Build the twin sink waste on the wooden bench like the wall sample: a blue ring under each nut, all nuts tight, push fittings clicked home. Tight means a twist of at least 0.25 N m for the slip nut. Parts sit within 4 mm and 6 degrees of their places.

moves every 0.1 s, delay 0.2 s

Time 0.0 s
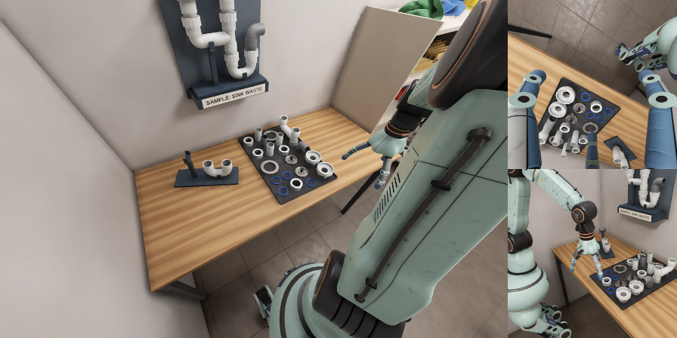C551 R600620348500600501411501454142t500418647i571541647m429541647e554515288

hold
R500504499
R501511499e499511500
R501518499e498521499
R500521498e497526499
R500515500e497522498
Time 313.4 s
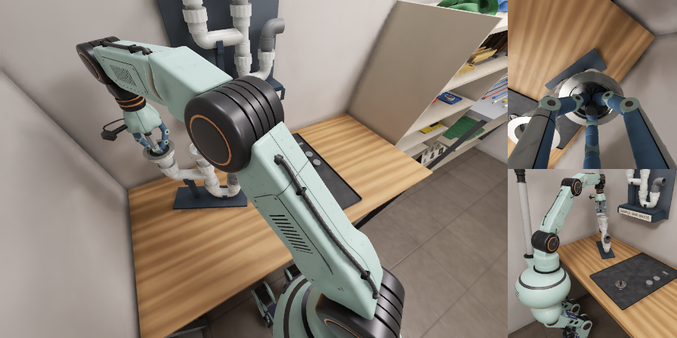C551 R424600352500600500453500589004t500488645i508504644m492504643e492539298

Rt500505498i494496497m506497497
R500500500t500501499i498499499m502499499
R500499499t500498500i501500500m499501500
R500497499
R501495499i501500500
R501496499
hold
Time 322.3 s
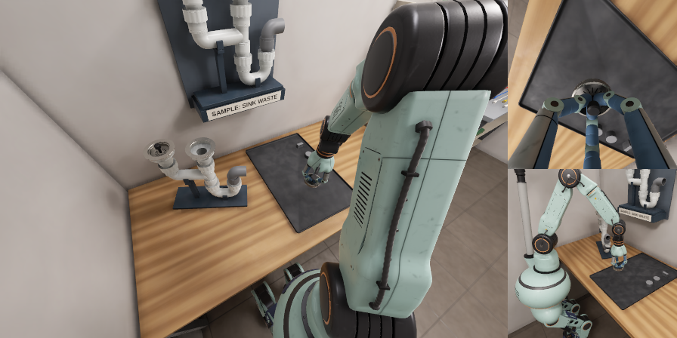C551 R556645356500600500449500586003t500491645i509505645m492504644e542519296

R458466500
R458467499
R457467499
R457467499500500500500
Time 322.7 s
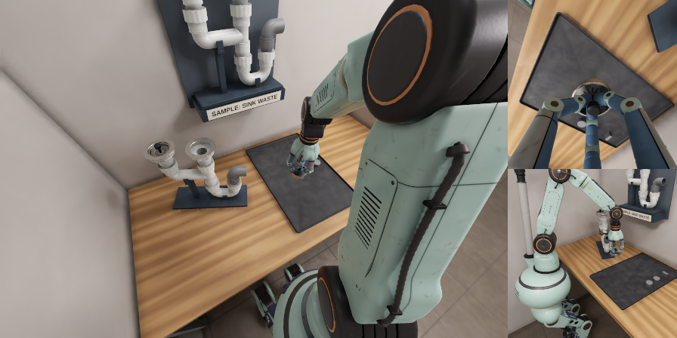C551 R538630355500600500449500586003t500491645i509505645m492504644e537514285

R456468499
R455469499
R455470499
R454471499
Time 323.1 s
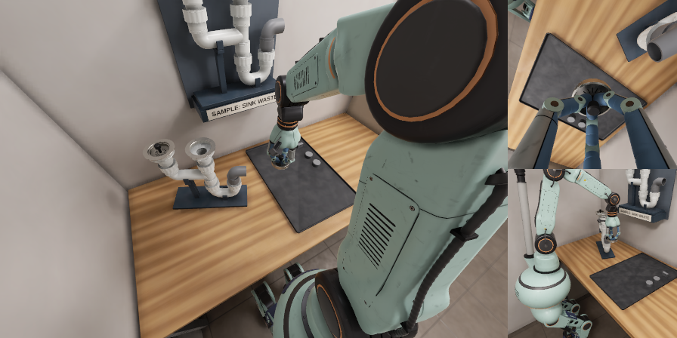C551 R519615355501600500449500586003t500491645i509505645m492504644e535513280

R454472499
R453473499
R452475499
R451477499
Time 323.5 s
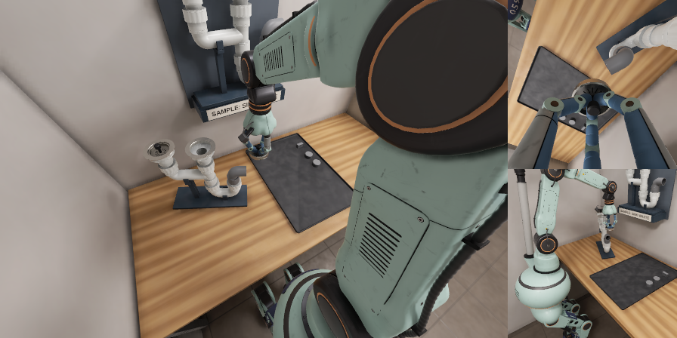C551 R499602354501600500449500586003t500491645i509505645m492504644e532513280

R450480499t500506497m510496495
R449483498
R449488498
R452493498
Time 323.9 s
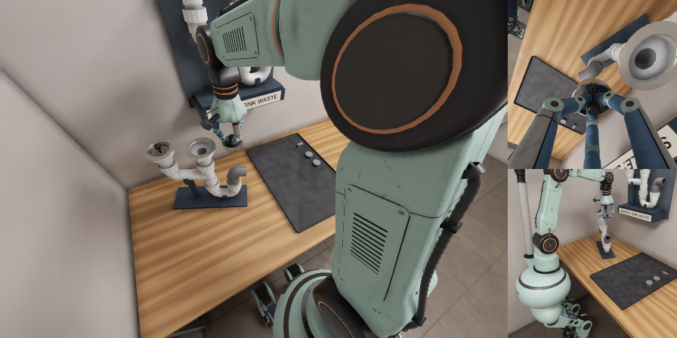C551 R477593354501600500449500586004t500491645i509505645m492504645e524516285

R464498499
R478500499
R490501500
R498501500500501500500
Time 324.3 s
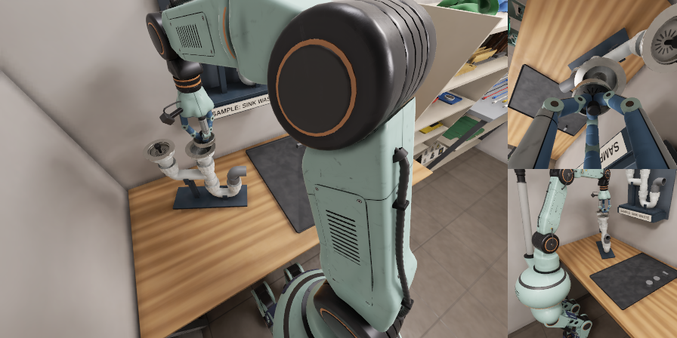C551 R460590354500600500449500586004t500491645i509505645m492505645e516521290

R500500500
hold
hold
hold
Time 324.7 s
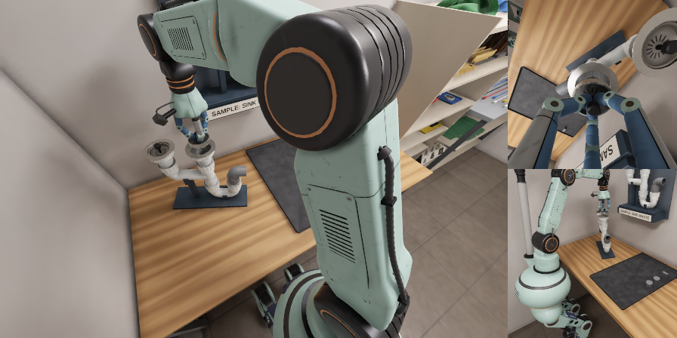C551 R458590354501600500450500586004t500491645i509505645m492505645e515521290

R500503498508500499500
R499505496514500498500
R498506495513499497500
R498507497508500497500
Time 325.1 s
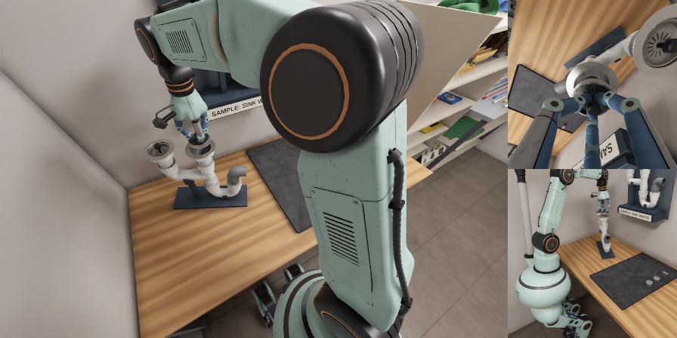C551 R458592353502599510450492586004t500491645i509505645m492505645e517519286

R498507499504500498500
R499506499
R500504499499500501500
R500503499498500501500
